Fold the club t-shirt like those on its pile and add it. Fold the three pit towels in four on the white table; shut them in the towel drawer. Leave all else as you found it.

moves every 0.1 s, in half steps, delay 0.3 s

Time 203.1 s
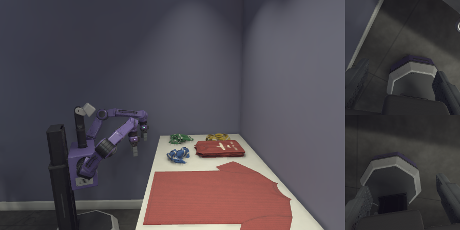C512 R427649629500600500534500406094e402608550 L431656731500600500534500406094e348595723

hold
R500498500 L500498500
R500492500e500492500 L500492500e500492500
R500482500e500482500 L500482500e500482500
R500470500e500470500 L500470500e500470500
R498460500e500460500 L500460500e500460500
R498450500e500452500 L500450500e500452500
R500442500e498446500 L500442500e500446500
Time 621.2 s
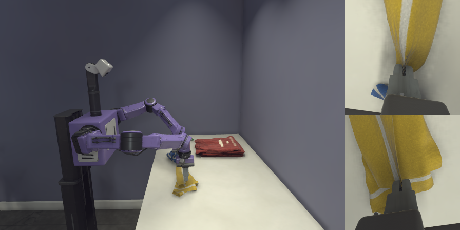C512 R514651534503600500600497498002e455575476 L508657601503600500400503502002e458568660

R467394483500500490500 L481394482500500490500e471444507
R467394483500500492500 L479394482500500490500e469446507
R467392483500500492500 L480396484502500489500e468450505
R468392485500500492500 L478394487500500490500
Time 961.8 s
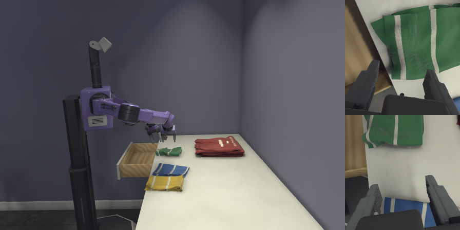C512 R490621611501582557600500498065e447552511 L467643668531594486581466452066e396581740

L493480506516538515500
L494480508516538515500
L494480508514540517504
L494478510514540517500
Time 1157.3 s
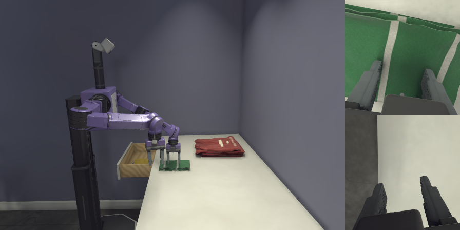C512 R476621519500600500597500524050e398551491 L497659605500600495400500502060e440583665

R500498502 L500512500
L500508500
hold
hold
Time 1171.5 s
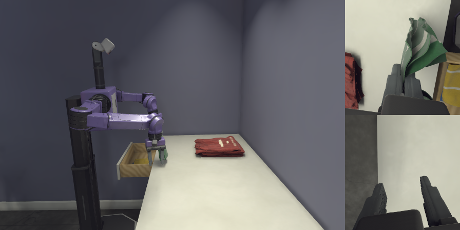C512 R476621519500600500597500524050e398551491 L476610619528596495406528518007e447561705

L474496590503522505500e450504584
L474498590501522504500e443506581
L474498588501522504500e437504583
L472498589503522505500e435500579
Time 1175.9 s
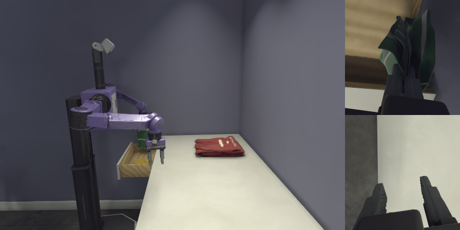C512 R476621519500600500597500524050e398552491 L430637745501599510502490599007e357544755

hold
hold
hold
hold
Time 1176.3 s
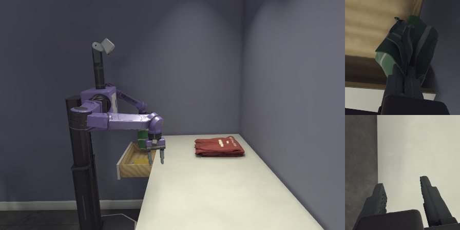C512 R476621519500600500597500524050e398552491 L430637745501599510502490599007e357544755

hold
hold
hold
hold
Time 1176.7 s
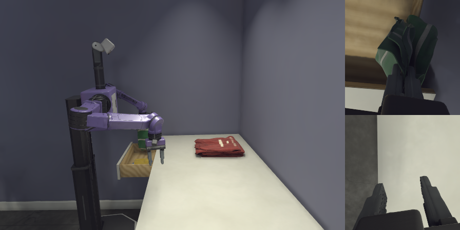C512 R476621519500600500597500524050e398552491 L430637745501599510502490599007e357544755

hold
hold
hold
L500502502
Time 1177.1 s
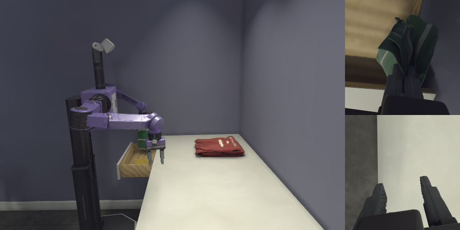C512 R476621519500600500597500524050e398552491 L430637745501599510502490599007e357544755

L499508506
L499516513
L498526519
L499532523498500500500
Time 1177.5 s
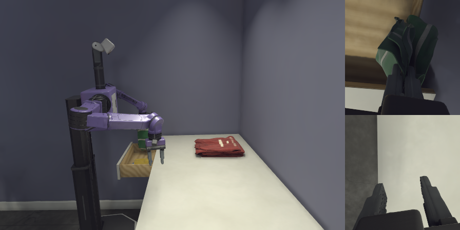C512 R476621519500600500597500524050e398552491 L430637745501599510502490599007e357544755

L498538527
L498542525498500500500
L499546515498500500500
L499548504496500501500
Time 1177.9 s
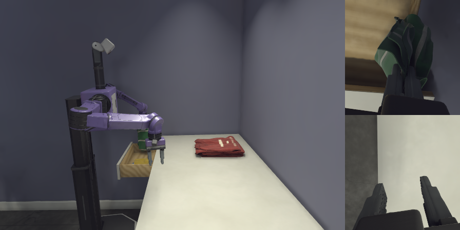C512 R476621519500600500597500524050e398552491 L430641747501600510502490599007e358545755

L501548494
L499548486496500499500
L499546480
L500544473
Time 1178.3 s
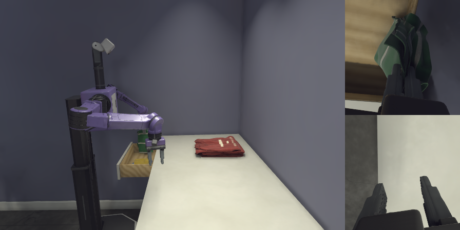C512 R476621519500600500597500524050e398552491 L430648750500600508502492600007e361547756

L499540469498500500500
L498540467
L500538467498500500500
L500538465498500499500
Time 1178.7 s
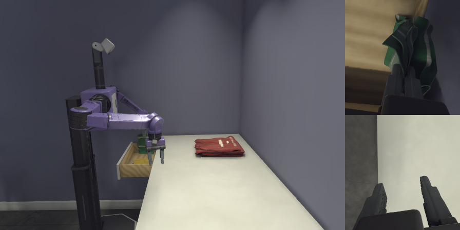C512 R476621519500600500597500524050e398552491 L430656748500600506502494600007e365550757

L499536463
L497536464498500499500
L497536462
L499534463498500500500
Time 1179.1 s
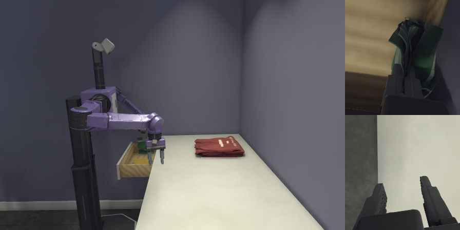C512 R476621519500600500597500524050e398552491 L430663742500600505502495600007e369553758

L501526469
L501520477
hold
L499506494
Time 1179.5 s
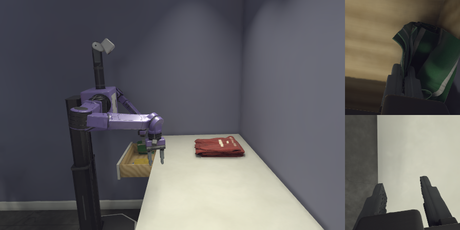C512 R476621519500600500597500524050e398552491 L430669736500600504502496600007e373556758

hold
hold
hold
hold
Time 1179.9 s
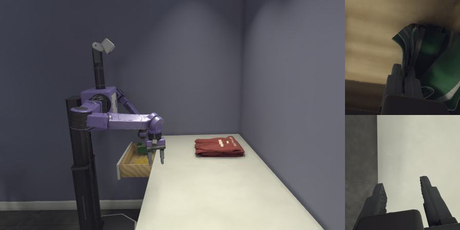C512 R476621519500600500597500524050e398552491 L430672733500600504502496600007e376558758

hold
hold
hold
hold
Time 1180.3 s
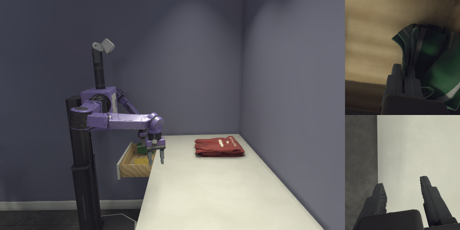C512 R476621519500600500597500524050e398552491 L430672733500600504502496600007e376558758

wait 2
L500494498
L501488494502500500500
L500478492506500499500
L502472489508502500500
L501470487508502500500
L501470487508500500500
L499470488510500500500
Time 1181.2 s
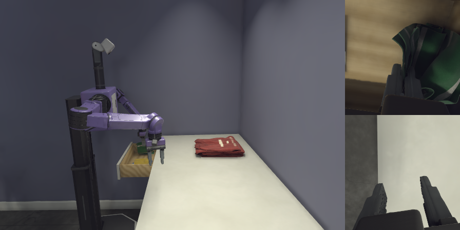C512 R476621519500600500597500524050e398552491 L430670732500600505502495600007e375558758

L499470486513500501500
L499470486515500501500
L499470486516500500500
L500474490514500499500
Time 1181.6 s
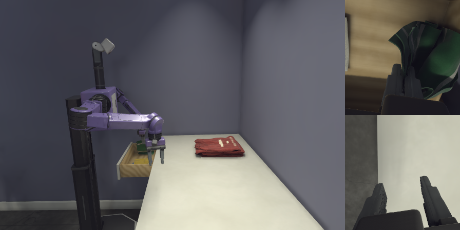C512 R476621519500600500597500524050e398552491 L430664730501599511502489599007e374557758

L500482492510500500500
L501490496
hold
L500498500
